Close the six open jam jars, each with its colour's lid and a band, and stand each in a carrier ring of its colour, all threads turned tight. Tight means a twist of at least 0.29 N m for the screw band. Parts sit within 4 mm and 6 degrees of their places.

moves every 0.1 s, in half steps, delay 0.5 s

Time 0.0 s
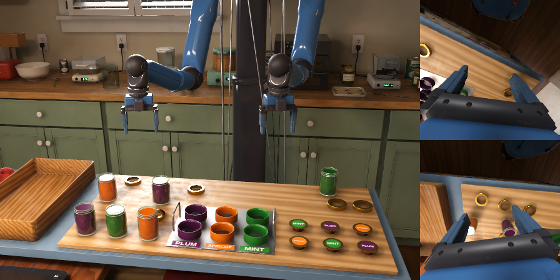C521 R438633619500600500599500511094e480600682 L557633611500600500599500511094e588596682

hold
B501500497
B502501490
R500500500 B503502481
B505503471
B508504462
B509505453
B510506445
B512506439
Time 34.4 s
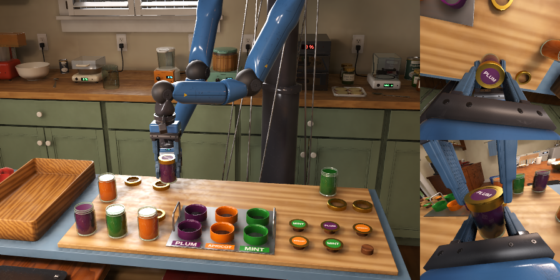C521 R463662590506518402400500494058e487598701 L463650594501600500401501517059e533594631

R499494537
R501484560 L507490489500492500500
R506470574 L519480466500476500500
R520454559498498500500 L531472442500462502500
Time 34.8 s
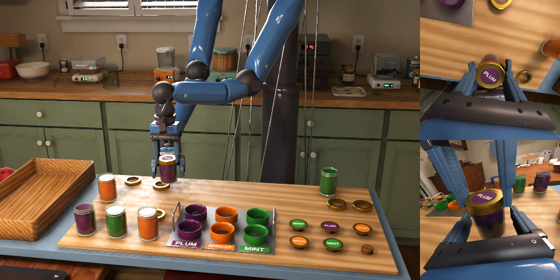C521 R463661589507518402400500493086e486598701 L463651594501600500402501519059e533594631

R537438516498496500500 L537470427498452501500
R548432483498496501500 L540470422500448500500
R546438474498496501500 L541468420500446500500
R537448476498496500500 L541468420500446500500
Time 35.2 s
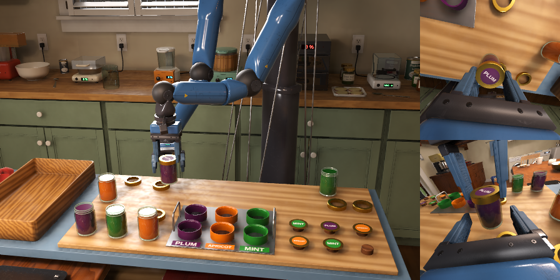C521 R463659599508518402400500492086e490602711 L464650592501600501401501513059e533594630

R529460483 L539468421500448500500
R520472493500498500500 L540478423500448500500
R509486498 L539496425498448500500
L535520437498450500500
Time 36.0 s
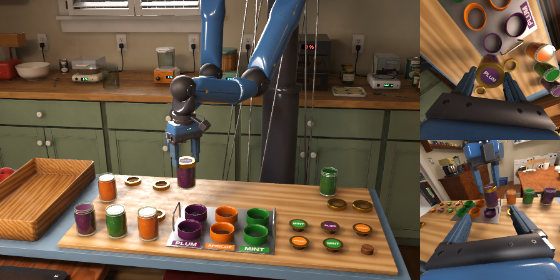C521 R476638598512518402401500488086e500606726 L481639558500600500420500439059e537590616

L500508502
R501498502 L500500502498498500500
hold
hold
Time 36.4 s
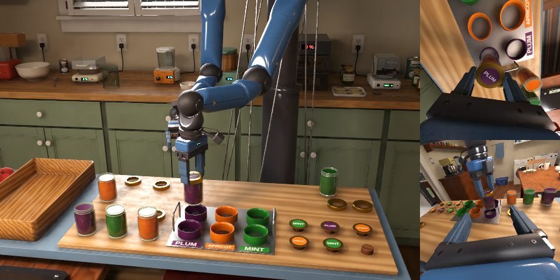C521 R476638598512518402401500488086e500606726 L486648550500600500442500418059e538588611

hold
L508510502502498500500
L514522501502496500500
L510528501
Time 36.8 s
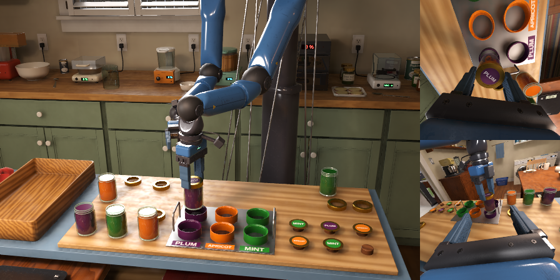C521 R476638598512517402401500488086e500606726 L485651550500600500447500415059e538587610

L504530499
L502528500
L502520500
L500510500
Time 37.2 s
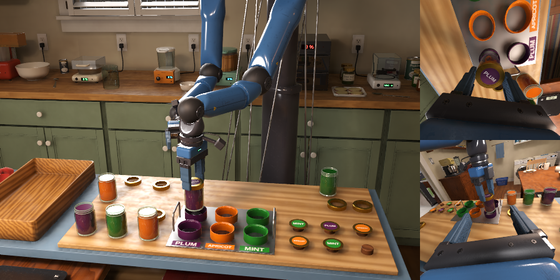C521 R476638598512517402401500488086e500606726 L486653550500600501448500415059e538587610

hold
hold
hold
L500498500
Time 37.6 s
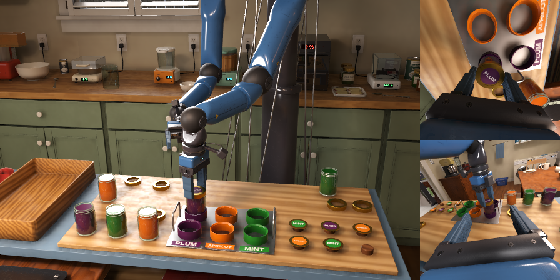C521 R476638598512518402401500488086e500606726 L487660550500600501448500414059e538587610

hold
hold
hold
hold
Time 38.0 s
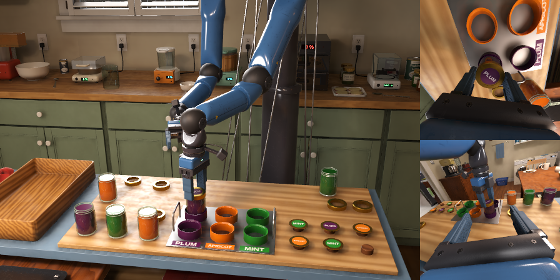C521 R476638598512517402401500488086e500606726 L487660550500600500448500414059e538587610

hold
hold
hold
L500496500500500500515
L500498500
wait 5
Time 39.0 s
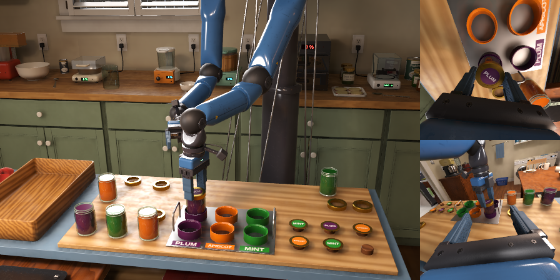C521 R476638598512517402401500488086e500606726 L487660550500600501448501414059e538587610

L513488499500496500500
L530470495500488500500
L557470488500482500500
L585484482500478500500
L602500478500476500500
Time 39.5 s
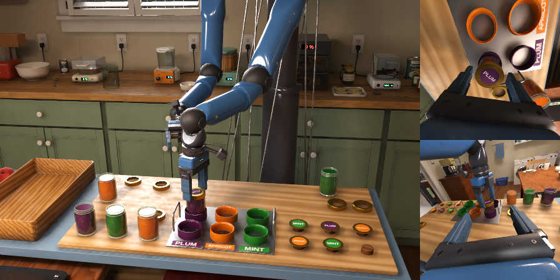C521 R476638598512517402401500488086e500606726 L487660550500600501448500414074e538587610

L605510477500476500500
L603514476500476500500
L603514476500476498500
L603512476500476498500
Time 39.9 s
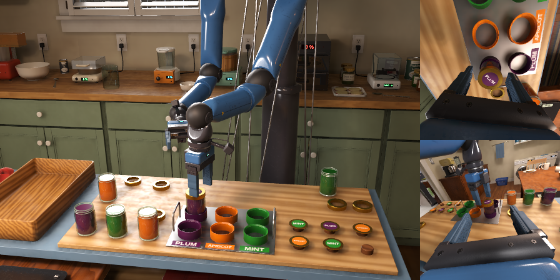C521 R476638598512517402401500488086e500606726 L494655549500600500456500410074e543590611

L602512478500476498500
L602512478498476500500
L602514478500476500500
L603514476500476498500
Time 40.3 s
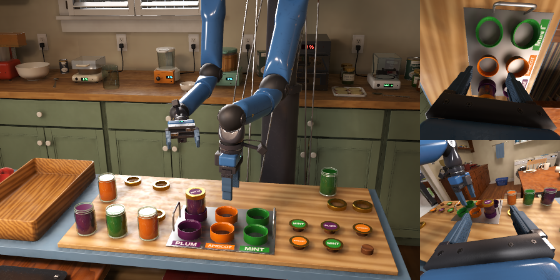C521 R476638598512517402401500488086e500606726 L517656544499600500473500404074e554595614

L603512476500476498500
L603512476500478500500
L603512476498478500500
L602512478499476498500
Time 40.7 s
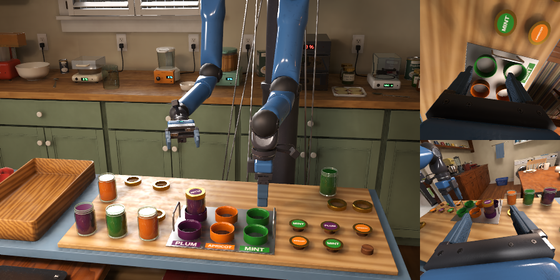C521 R476638598512517402401500488086e500606726 L539659539499600500491500400074e563598615

L602512478500476498500
L601512476500476500500
L600512478500476500500
L594512480499478498500
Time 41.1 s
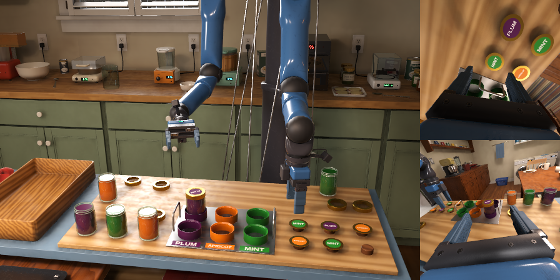C521 R476638598512517402401500488086e500606726 L562662534499600501509501400074e570597613

L581512481499482498500
L561514487500486500500
L544514490500488500500
L526510494500492498500
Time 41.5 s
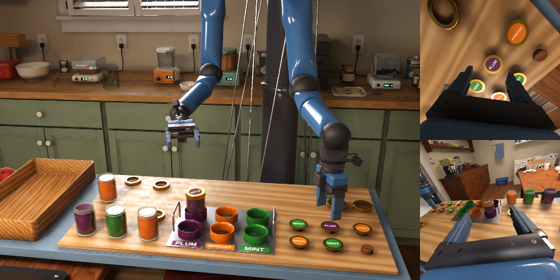C521 R476638598512517402401500488086e500606726 L585665529499600501528501404074e578594607

hold
hold
L498500501
hold
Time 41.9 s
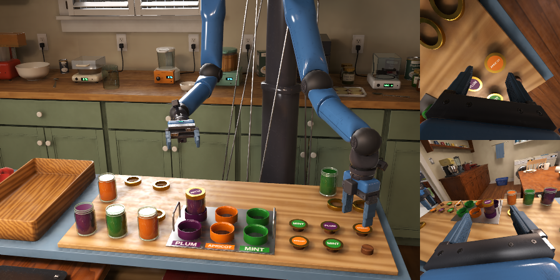C521 R476638598512517402401500488086e500606726 L603669525499600500541501409074e586589600

hold
L500502500
L501516502498500500500
L501528502
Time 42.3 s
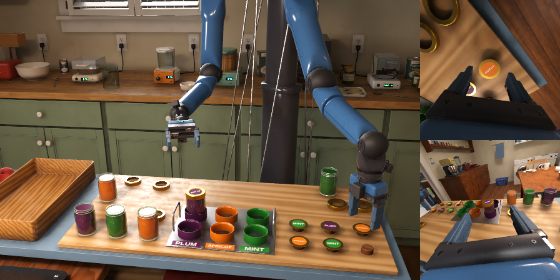C521 R476638598512517402401500488086e500606726 L607670525500600501544501410074e588587598

L501530502
L500522500
L500512500
hold
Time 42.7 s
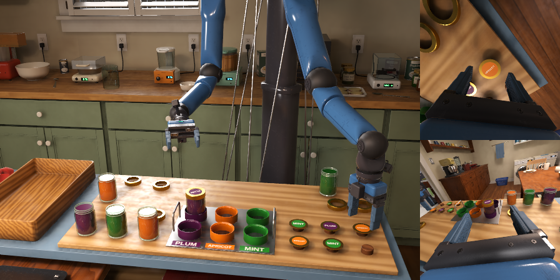C521 R476638598512517402401500488086e500606726 L607670525500600501544501410074e588587598

hold
hold
L500500502500500500460
L500500500500500500460
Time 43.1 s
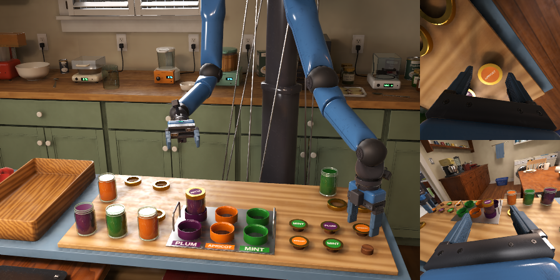C521 R476638598512517402401500488086e500606726 L607676525500600500544500410074e589585596

L500500500500500500460
hold
L500500500500500500460
L500498500500500500460
L500498500500500500490
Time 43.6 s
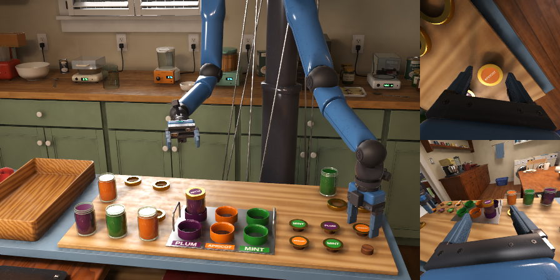C521 R476638598512517402401500488086e500606726 L607677525500600500544500410074e589585596

L500500502500500500490
L500496500500500500490
L500476500
L500452500
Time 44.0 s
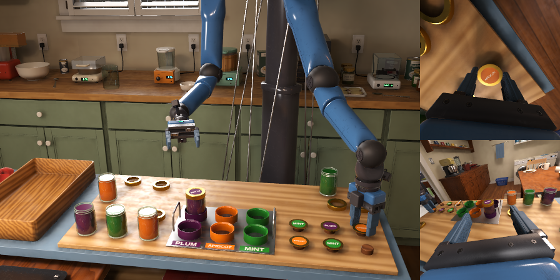C521 R476638598512517402401500488086e500606726 L607677525500600500544500410053e589585595

L500436502
L500428502
L500434502
L500444500
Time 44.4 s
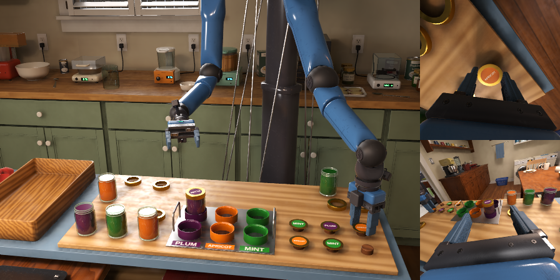C521 R476638598512517402401500488086e500606726 L607676525500600500544500410052e589585596

L502458500
L502470500
L500484500
hold
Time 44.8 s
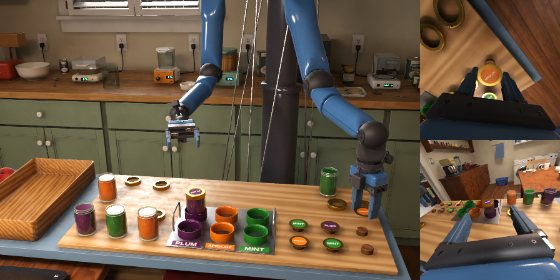C521 R476638598512517402401500488086e500606726 L607662525500600499544499410052e587589601

hold
hold
B502498500
B508491500
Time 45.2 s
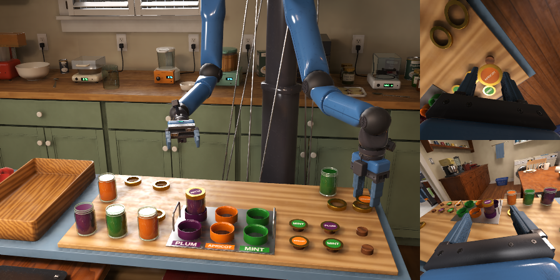C521 R476638598512517402401500488086e500606726 L607653525500600500544500410052e587590603

B515481499
B523471499
B528465499
B532461498
B532460498
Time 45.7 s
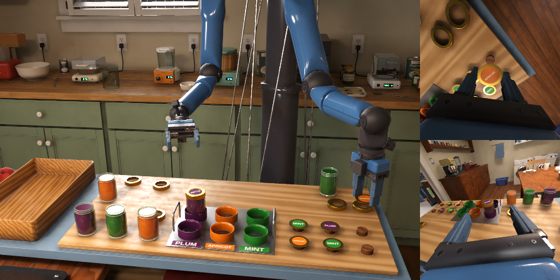C521 R476638598512518402401499488086e500606726 L606653525500600500544500410052e586590602

B531462499
B527467499
L508502500500500502500 B522474499
L506502500 B514482500
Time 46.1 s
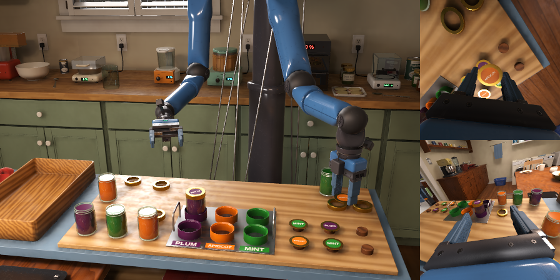C521 R459638602511518402401500488086e485606729 L589653528500600500544500410052e572590605

B507491500
hold
hold
hold
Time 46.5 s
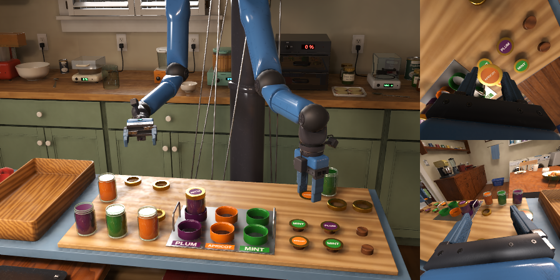C521 R437638606511517402401500489086e464606733 L567653532500600500544500410052e550590609

hold
hold
hold
hold
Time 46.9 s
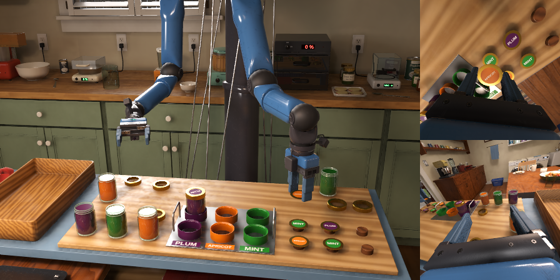C521 R433638607511517402401500489086e458606734 L562653532500600500544500410052e544590610

hold
hold
L477490509500488500500
L446480519500474500500
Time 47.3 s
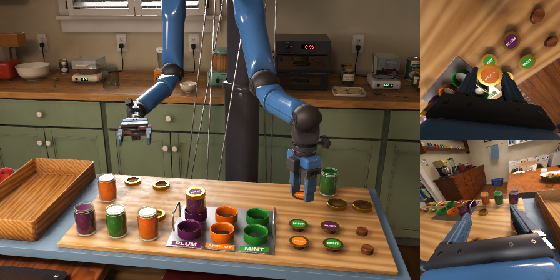C521 R433638606511517402401500489086e458606734 L563653532500600500544500410052e544590610

L420484529500464500500
L404492536502458500500
L400498537502458500500
L402500535500458502500
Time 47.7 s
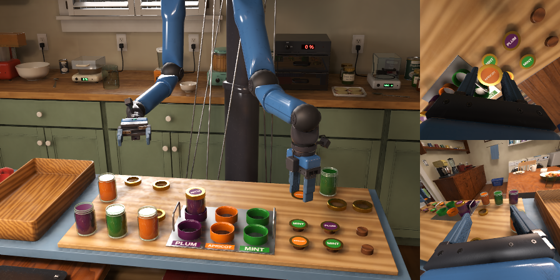C521 R433638607511517402401500489086e458606734 L563653532500600500545500411052e544590610

L402500535500456502500
L402500535501456502500
L402500537501456502500
L400500537502456500500
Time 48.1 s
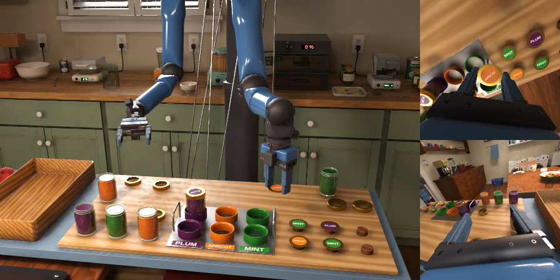C521 R433638607511517402401500489086e458606734 L544650539500600500568499427052e537595617

L400500537500456500500
L400500537500458502500
L402500535501458502500
L402498535501456502500
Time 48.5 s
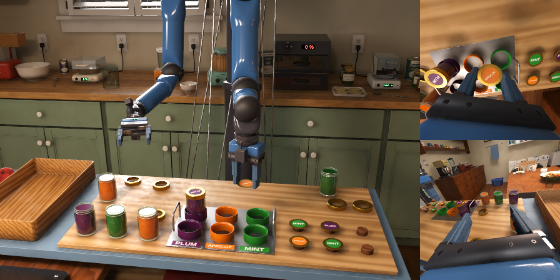C521 R433638606511517402401500489086e458606734 L522650546500600499588500453052e529599625

L400498535500456502500
L400500535500456500500
L400500535502456500500
L402498537501456502500
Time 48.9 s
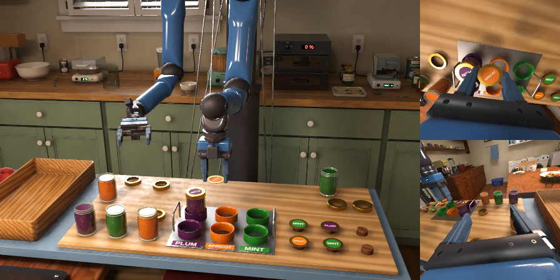C521 R433638607511517402401500489086e458606734 L500650555500600499599500485052e523601630

L402498537500456502500
L400498535500456502500
L400500535500456502500
L402500535501456502500
